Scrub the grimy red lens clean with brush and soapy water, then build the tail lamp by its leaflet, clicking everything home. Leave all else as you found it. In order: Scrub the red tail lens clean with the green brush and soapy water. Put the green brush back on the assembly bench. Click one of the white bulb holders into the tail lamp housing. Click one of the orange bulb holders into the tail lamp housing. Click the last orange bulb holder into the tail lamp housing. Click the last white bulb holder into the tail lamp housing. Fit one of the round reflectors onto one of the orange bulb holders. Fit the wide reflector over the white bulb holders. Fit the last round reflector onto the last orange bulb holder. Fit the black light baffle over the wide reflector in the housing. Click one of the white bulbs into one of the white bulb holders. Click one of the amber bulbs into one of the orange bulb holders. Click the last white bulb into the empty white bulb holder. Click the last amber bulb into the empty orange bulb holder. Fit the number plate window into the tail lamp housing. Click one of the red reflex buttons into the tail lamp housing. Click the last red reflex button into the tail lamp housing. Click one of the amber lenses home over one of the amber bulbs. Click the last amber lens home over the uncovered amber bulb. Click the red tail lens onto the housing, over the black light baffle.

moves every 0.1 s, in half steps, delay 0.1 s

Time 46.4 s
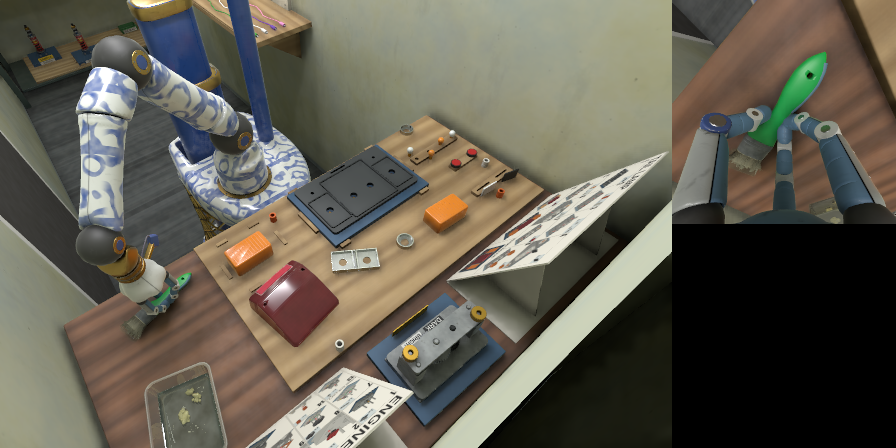C551 R397699356506599509584500446010t500475646i504505645m494504645e401592417

Rt500519492i480486484m520488485
Rt500515495i485489489m515491490
Rt500505498i494496497m505497497
Rt500500499i500501500m500501500
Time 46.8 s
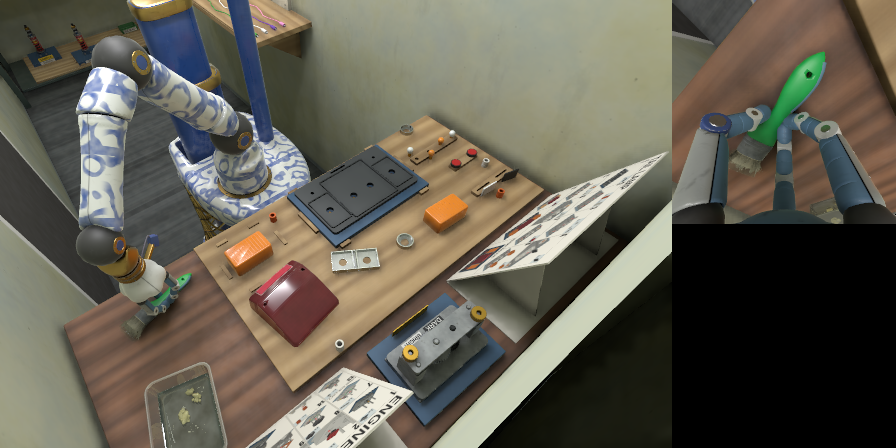C551 R397699356506599509584500446011t500474647i504505646m494504645e401592417

Rt500499499i501501499m499501499
Rt500499499i501501499m499501499
Rt500499500i502500499m499500499
Rt500495500i506503500m494503500
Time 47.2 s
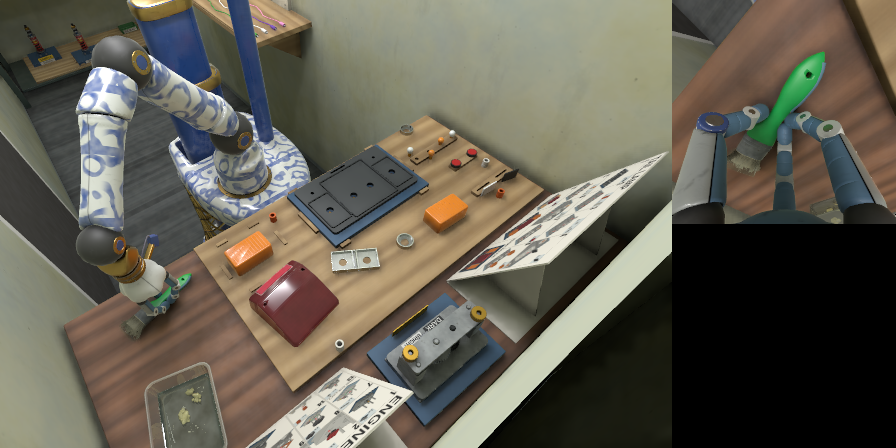C551 R397699356506599509584500446016t500471646i506507646m492506645e401592417

Rt500488500i516508500m483509501
Ri519509501m482509502
Rt500495500i516507501
R500496500t500501500m491505501
